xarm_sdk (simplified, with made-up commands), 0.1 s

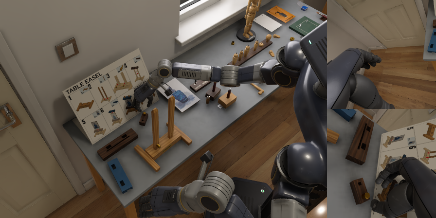R 650 -203 97, 3 -4 -100, 79 61 0, 30, tips 15 24 125, 23 69 125, 6 69 125, -10 40 66, -21 39 59. L 421 364 428, 0 0 -100, -100 0 0, 96, tips 15 12 123, 21 -106 124, 4 -106 125, -13 -107 122, -28 -104 102. Base. Camera 363 648 1268, 13 -59 -80, -98 -21 0
right.set_servo_cartesian([649.7, -202.5, 97.4, -179.9, 3.0, 127.9])
right.set_gripper_position(267)
right.move_thumb(14.9, 23.9, 124.5)
right.move_index(23.5, 69.1, 125.3)
right.move_middle(6.5, 69.1, 125.3)
right.move_ring(-10.1, 40.1, 65.9)
right.move_little(-21.2, 39.2, 59.4)
left.set_servo_cartesian([420.8, 364.0, 427.6, 179.9, -0.1, -90.0])
left.set_gripper_position(850)
left.move_thumb(15.1, 12.1, 123.1)
left.move_index(21.1, -105.7, 124.2)
left.move_middle(4.0, -106.2, 125.3)
left.move_ring(-12.5, -106.9, 121.5)
left.move_little(-28.1, -104.4, 102.2)
base.move(0.0, 0.0, 0.0)

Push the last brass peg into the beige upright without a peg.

right.set_servo_cartesian([650.1, -203.2, 85.8, -180.0, 3.1, 128.0])
right.set_gripper_position(266)
right.move_thumb(15.1, 24.0, 124.5)
right.move_index(23.3, 69.7, 124.9)
right.move_middle(6.5, 69.9, 125.3)
right.move_ring(-10.2, 40.0, 65.9)
right.move_little(-20.8, 39.2, 59.4)
left.set_servo_cartesian([420.8, 364.3, 427.5, 180.0, -0.1, -90.0])
base.move(0.0, 0.2, 0.0)
